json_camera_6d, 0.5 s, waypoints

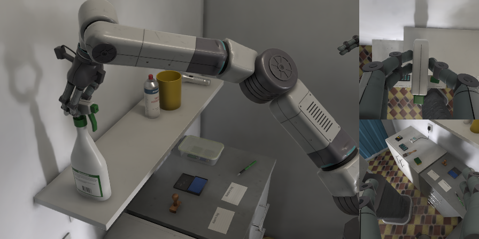R 583 -201 1225, -71 70 2, -45 -48 76, 126, tips 0 -75 146, 12 74 147, -12 74 147. L -242 -32 907, -35 68 64, 43 -49 76, 17, tips 0 19 145, 12 -15 146, -12 -15 146. Camera 753, -1 -84 -54
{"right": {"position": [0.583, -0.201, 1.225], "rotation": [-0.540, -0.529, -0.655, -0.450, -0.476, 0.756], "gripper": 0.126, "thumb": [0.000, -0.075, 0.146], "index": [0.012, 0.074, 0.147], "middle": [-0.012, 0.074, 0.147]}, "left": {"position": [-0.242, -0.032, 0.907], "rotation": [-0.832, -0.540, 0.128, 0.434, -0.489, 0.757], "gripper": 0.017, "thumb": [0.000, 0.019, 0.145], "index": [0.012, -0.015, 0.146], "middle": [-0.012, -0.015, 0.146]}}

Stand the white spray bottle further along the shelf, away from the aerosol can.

{"right": {"position": [0.582, -0.201, 1.224], "rotation": [-0.539, -0.529, -0.656, -0.450, -0.477, 0.755], "gripper": 0.126, "thumb": [0.000, -0.075, 0.146], "index": [0.012, 0.074, 0.147], "middle": [-0.012, 0.074, 0.147]}, "left": {"position": [-0.242, -0.039, 0.901], "rotation": [-0.833, -0.539, 0.128, 0.433, -0.489, 0.757], "gripper": 0.034, "thumb": [0.000, 0.029, 0.145], "index": [0.012, -0.027, 0.147], "middle": [-0.012, -0.026, 0.147]}}
